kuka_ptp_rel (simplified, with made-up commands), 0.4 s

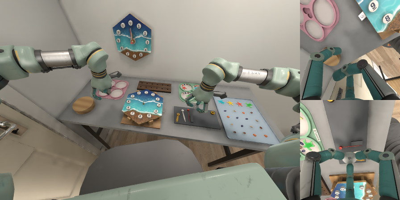R joints 94 65 -98 122 -124 104 78, 402 -319 101, 0 0 -100, -60 80 0, 29, tips 0 -23 133, 19 11 133, -19 11 133. L joints 104 31 -105 101 -122 105 -85, 520 176 150, 10 17 -98, -49 -85 -19, 46, tips 0 -28 102, 28 -16 147, -28 -16 147. Torso joints 378. Base. Camera 104 -13 559, 64 -10 -76, -15 -99 0

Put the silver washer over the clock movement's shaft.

R: PTP_REL {A1 -1.70, A2 -18.52, A3 1.95, A4 -7.75, A5 -0.15, A6 0.56, A7 10.54}
R: GRIP(13.8)
L: PTP_REL {A1 -0.14, A2 0.01, A3 -0.02, A4 0.10, A5 -0.11, A6 -0.10, A7 0.17}
SET_torso({t1 1.5})
